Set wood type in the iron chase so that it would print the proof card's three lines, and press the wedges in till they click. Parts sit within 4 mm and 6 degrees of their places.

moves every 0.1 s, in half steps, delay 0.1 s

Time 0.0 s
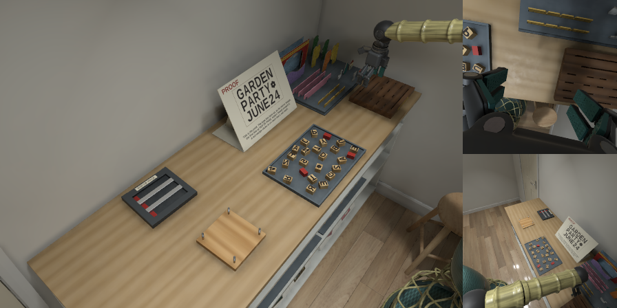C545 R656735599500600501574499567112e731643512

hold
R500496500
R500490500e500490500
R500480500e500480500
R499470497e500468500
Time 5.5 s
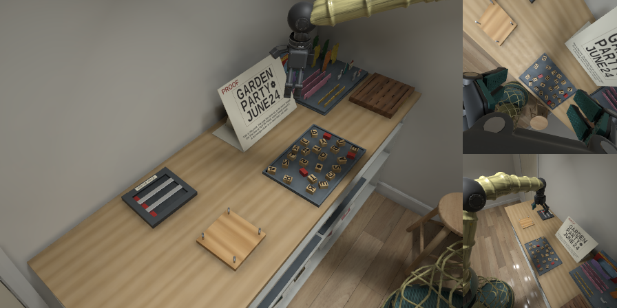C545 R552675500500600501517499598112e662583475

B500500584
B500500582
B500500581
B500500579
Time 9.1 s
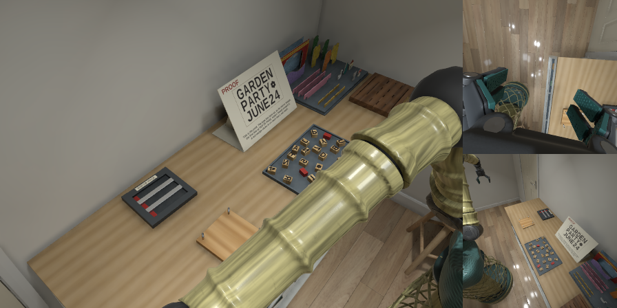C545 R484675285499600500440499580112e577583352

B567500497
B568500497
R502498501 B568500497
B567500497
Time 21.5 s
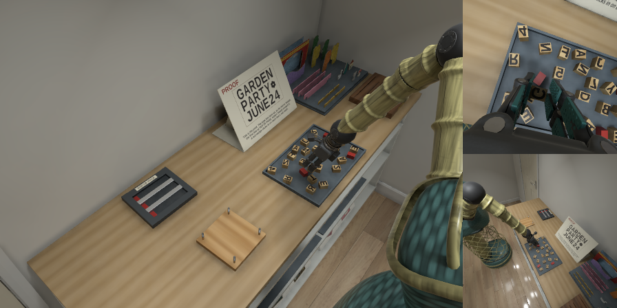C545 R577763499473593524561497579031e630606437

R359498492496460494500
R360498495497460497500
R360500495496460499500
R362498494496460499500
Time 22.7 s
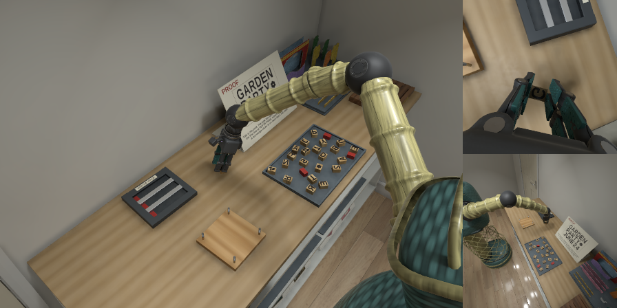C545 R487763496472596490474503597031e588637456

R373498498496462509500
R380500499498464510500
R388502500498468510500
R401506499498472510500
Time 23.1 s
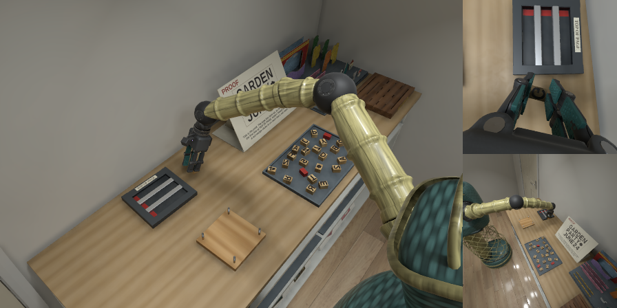C545 R459763495472594478447504585031e569654457

R416512499498476510500
R434516499499480508500
R448516501500484506500
R465512501500490504500
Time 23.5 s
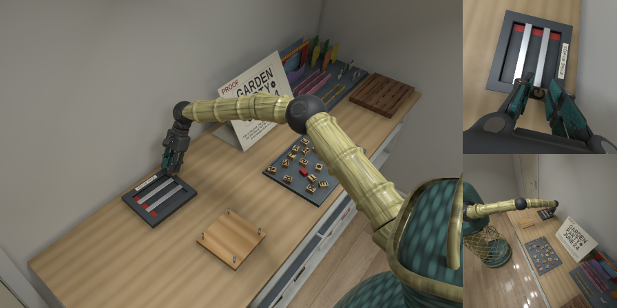C545 R442765494472592471433502574031e553669453

R478510500501494503500
R489504500
R494502500
hold
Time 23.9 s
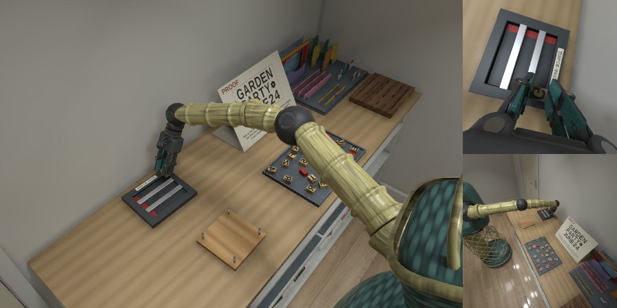C545 R434768495471591469428501569031e547676451

hold
hold
hold
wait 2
R501502498500498504500
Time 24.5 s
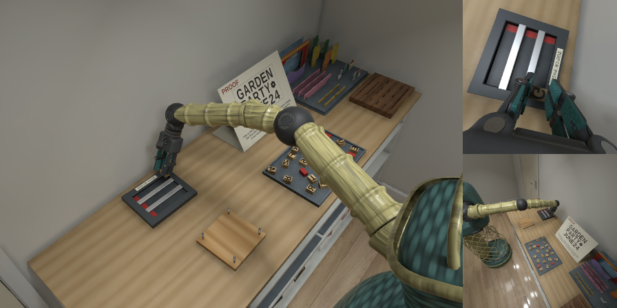C545 R434768495471591469428500569031e546676451

R499506497502496505500
R501514498
R500522500
R500524500
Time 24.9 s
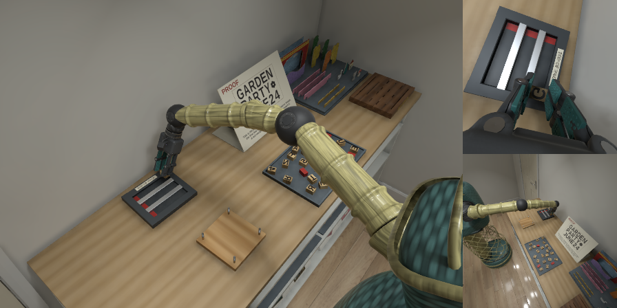C545 R434770494470590470427498568031e547677451

R501520498
R501514498
R500514500500500500510
R500506500500500500507
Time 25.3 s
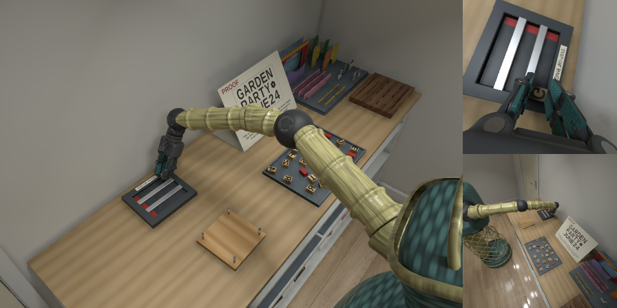C545 R434774494470590470426498568031e547679451

R500500500
hold
hold
hold
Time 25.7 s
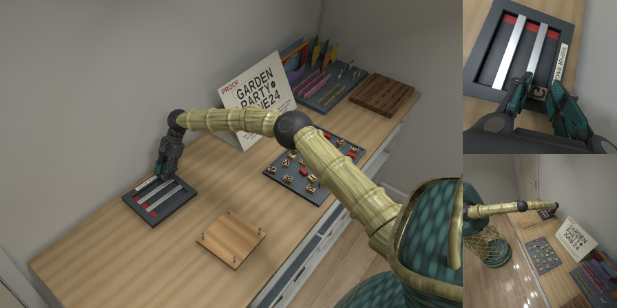C545 R434775495469590470426498568038e546680451

hold
hold
R501490498
R503482499e509492506
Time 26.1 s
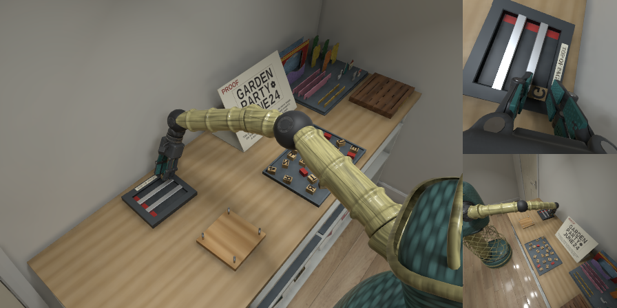C545 R434775494470590470426498568038e546680451

R513468501500498500500e522482511
R532462502500494500500e534468516
R563460508503490499500
R595470510503486499500
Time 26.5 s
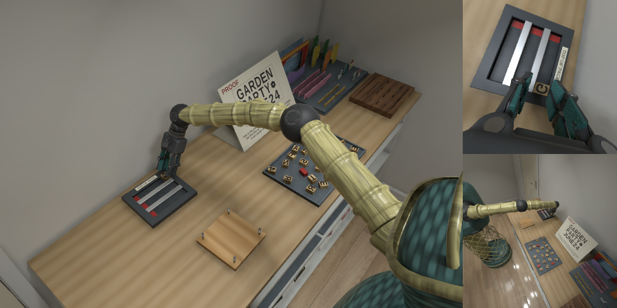C545 R437769495470590469425498566038e551676453

R621480515503482499500
R637494519501478496500
R641498520501478496500
R641500518501478496500
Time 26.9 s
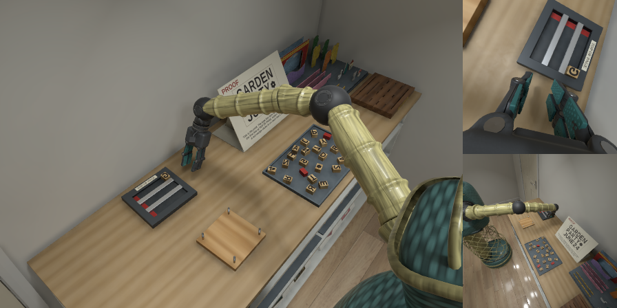C545 R465765498476592468416497555038e572664460

R644498517501478498500
R646500518501478498500e612490517
R643500519501478496500e608492511
R643500521500478496500e604494505
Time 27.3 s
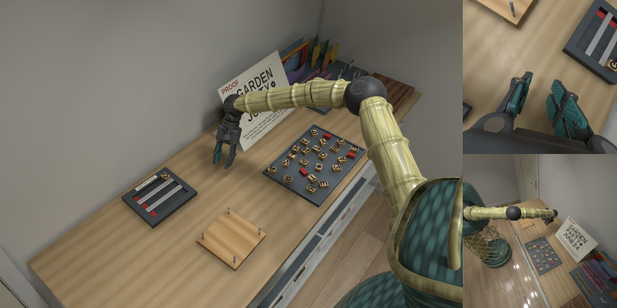C545 R496765502481592466409497541038e596659464

R643500519499478497500
R644500517499478497500
R643500519499476497500
R643500519500476496500
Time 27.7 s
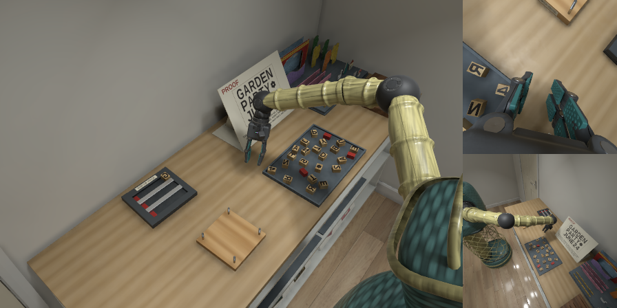C545 R527765506488593464403498526038e619658464

R645500520500478496500
R643498519499478497500e597516485
R645500520497478497500
R644502522497478497500
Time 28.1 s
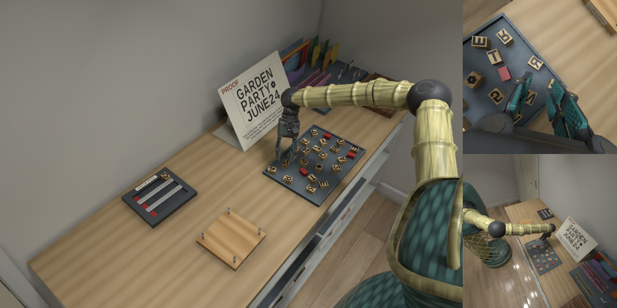C545 R558765510495593463400498510038e641660461

R643500521497478497500
R639498519496478499500
R633500517496480499500
R625502516497482497500e563526478
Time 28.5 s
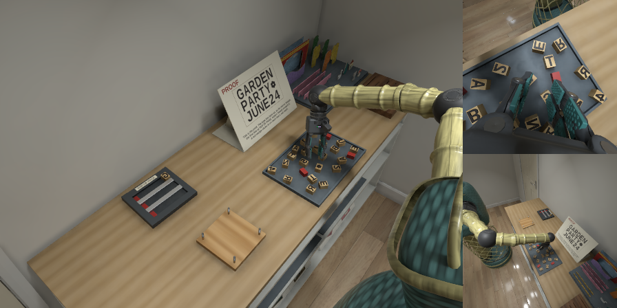C545 R588765515501592460400498494038e659664456

R608508516497484497500e554528479
R594512514497484497500
R574514508497488497500
R558512506499490497500
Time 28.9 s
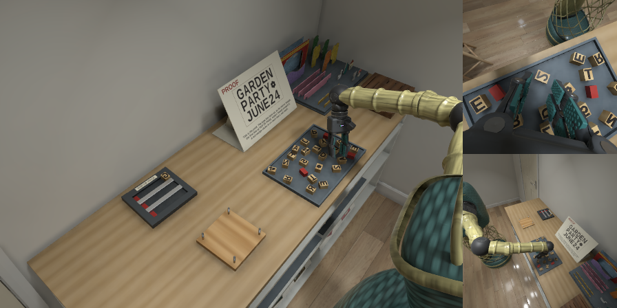C545 R611767518506591459402499482038e672669451

R538508502
R522504498501496498500
R507500494
R499498493
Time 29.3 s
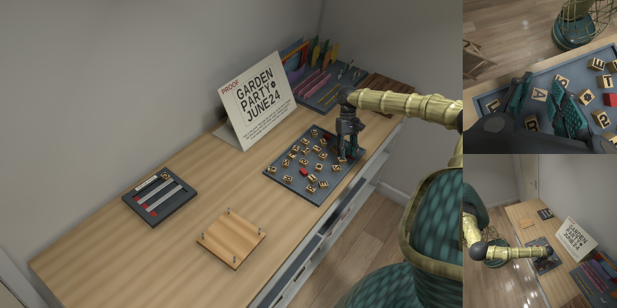C545 R619770520508591459402499478038e676671449

hold
hold
hold
hold
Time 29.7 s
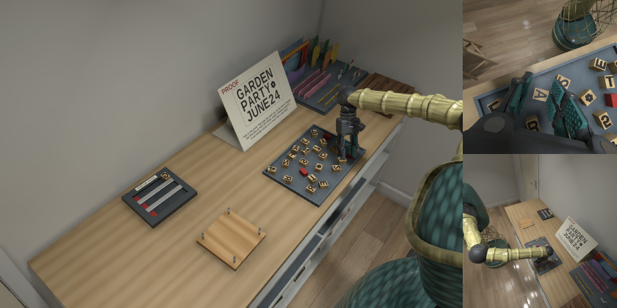C545 R619770520509591459402499478038e677671448

hold
R499498493
R499500493
R493506491498498499500
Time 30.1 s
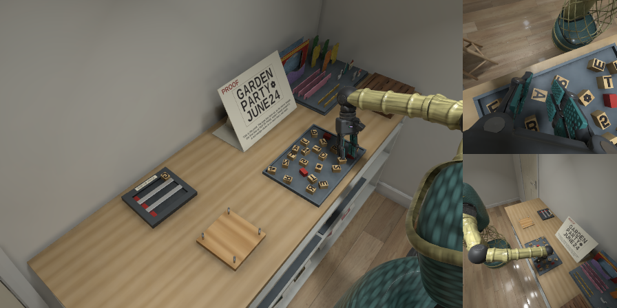C545 R619769520509591459402500478038e677671448

R485510490498496499500
R489514491498496499500
R496516494
R500520496
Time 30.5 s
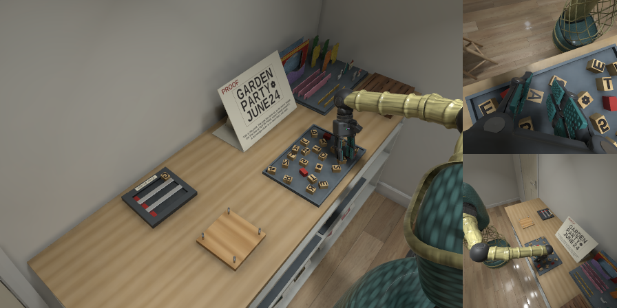C545 R617772518511590459403500476038e675670449

R501524498
R501518498
R501510498500500500485
hold
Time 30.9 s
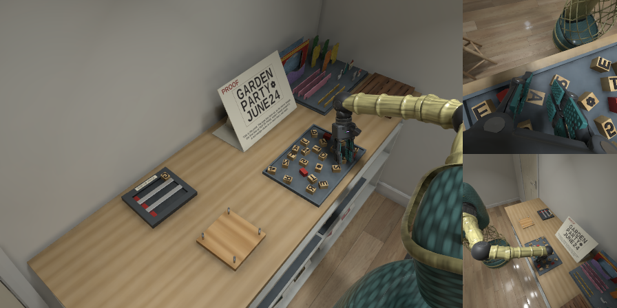C545 R617775518510590458403500476038e673671450

R501504498
hold
hold
hold
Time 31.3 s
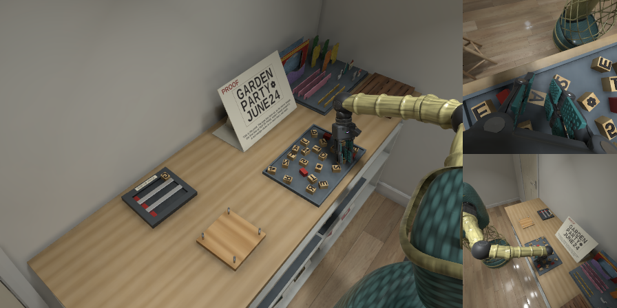C545 R617776518511590458403500476031e673671451

hold
R501494498
R501480498
R501462498
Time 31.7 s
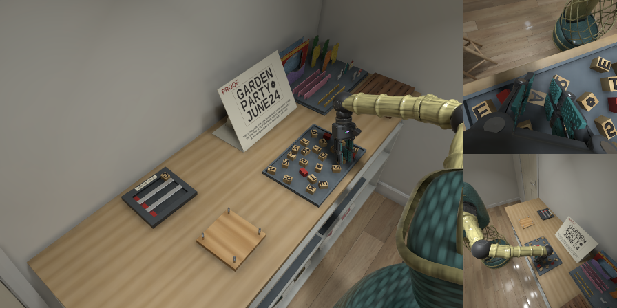C545 R617774518510590459403500476031e673671451

R495450496
R477454493500504500500e497496501
R452462489500508500500e484494508
R416478483503512499500e460482518
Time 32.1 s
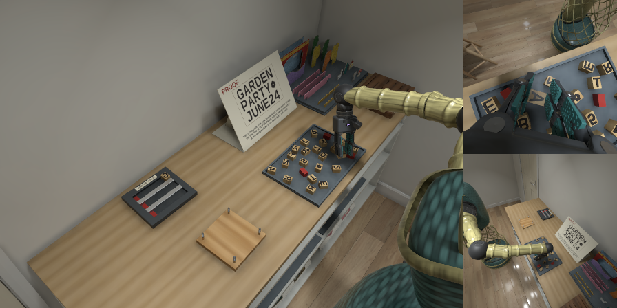C545 R614765518509591459402500478031e675670449

R384490477503516499500e439478527
R364496473504520500500
R355498469504522501500
R351498468504522501500
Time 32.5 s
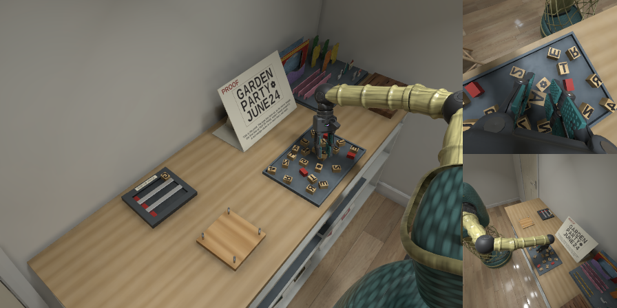C545 R593763515506591459401501488031e664664454

R352498471504522501500
R353498473504522501500e417496525
R354500476503522503500e417504523
R356502476503522503500e416506520
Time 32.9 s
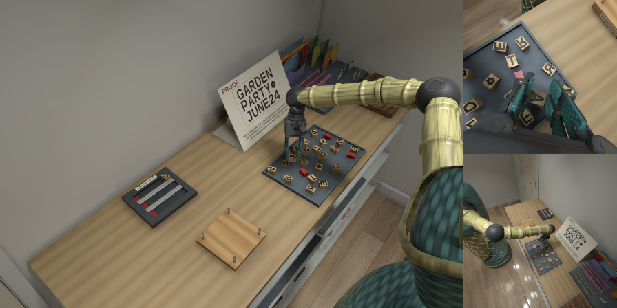C545 R558763508499592461400502506031e644657460

R359504480503524503500
R361504481501524503500
R366506485500522504500
R367506487500522504500
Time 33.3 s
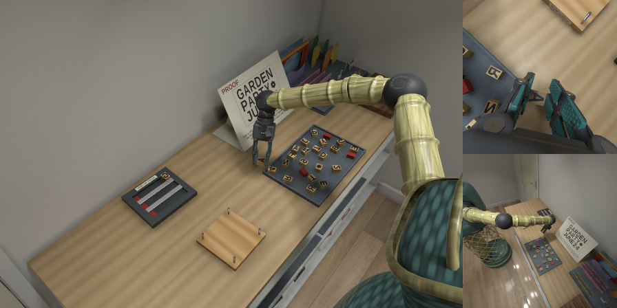C545 R526762502493593463403502523031e623656463

R367506487500524504500e406510503
R359500480501524503500
R355498474501522503500
R353496473501522503500
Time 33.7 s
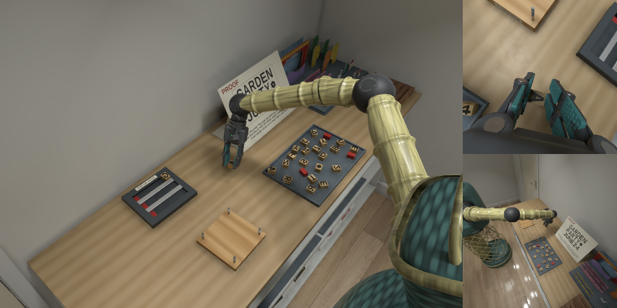C545 R497763499485592465408500539031e601657464

R356498476501522503500
R361498481499522504500
R363500481499522504500
R367502481499522502500e401532473
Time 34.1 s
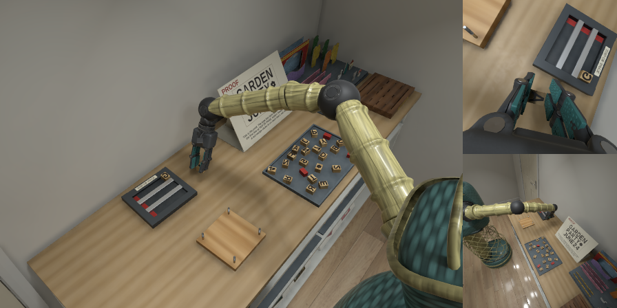C545 R466763494479592466415500552031e577660461

R376500480499520502500e410536472
R392506484500518504500
R408512489500516504500
R428516490499512502500
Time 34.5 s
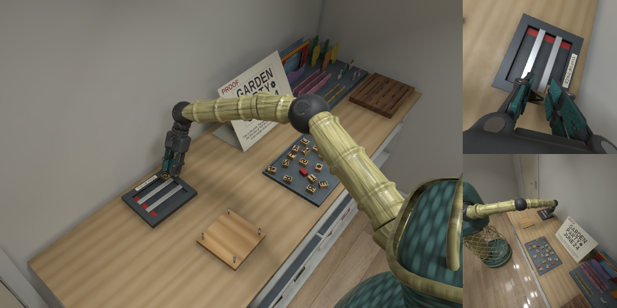C545 R443764490475591468422500562031e557668455

R443514492499510502500
R459510494
R475506497501504503500
R487506499
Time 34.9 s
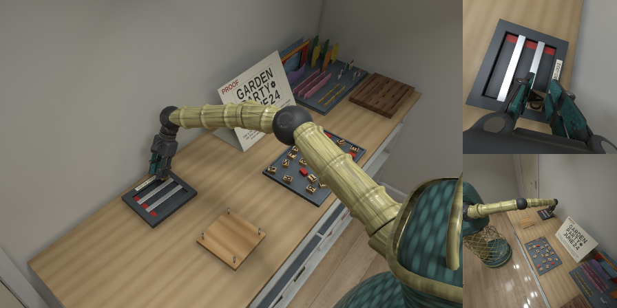C545 R429767488471591469426500568031e545675450

R494502500500502500500
hold
hold
hold
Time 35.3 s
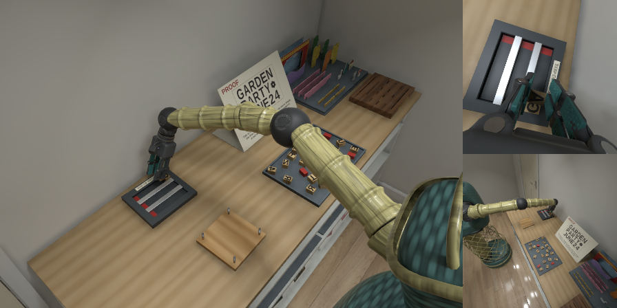C545 R428768488471591470427500569031e544676449

hold
hold
R502500501
hold
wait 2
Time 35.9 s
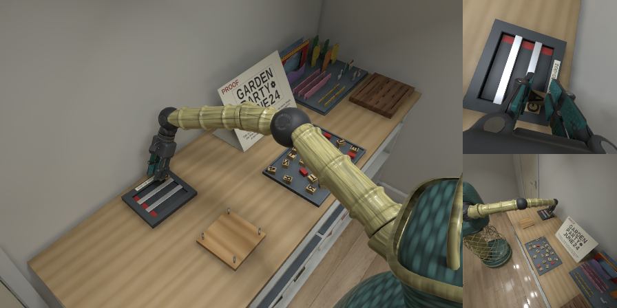C545 R428768489471591470427500569031e544676449

R497500497
R494502493500498500500
R494504493
R497506497
R499512497
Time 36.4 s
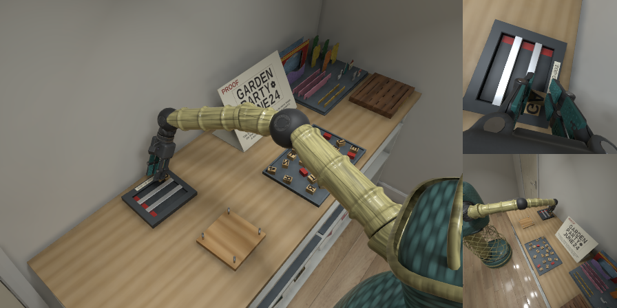C545 R428769488471591469427500568031e543677449

R501520498
R501524498
R500520500
R500514500
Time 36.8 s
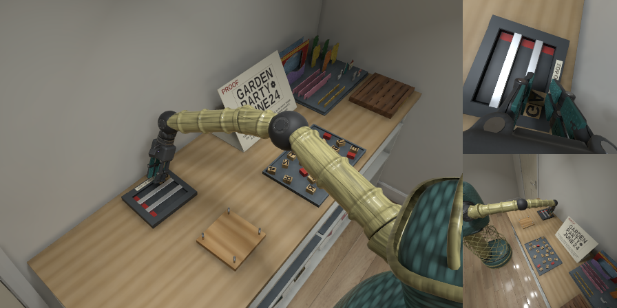C545 R428772488471591469427500568031e542679449

R498508499502500501510
R499504497502500501507
R501500498
hold
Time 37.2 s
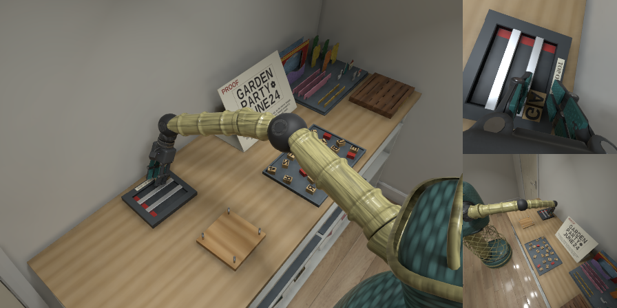C545 R427775487471591470427499568041e542680449

R500498500
hold
hold
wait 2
R500492500
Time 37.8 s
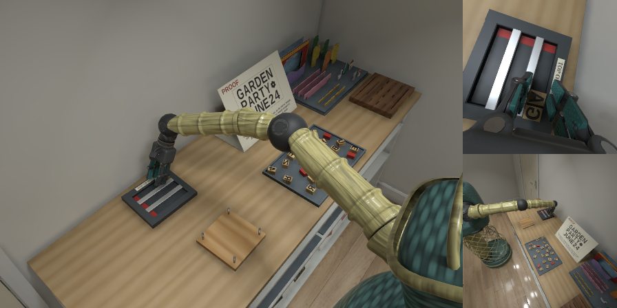C545 R427775488471591470427499568038e542680449

R503482499
R513468499
R529460497
R562460497500498500500
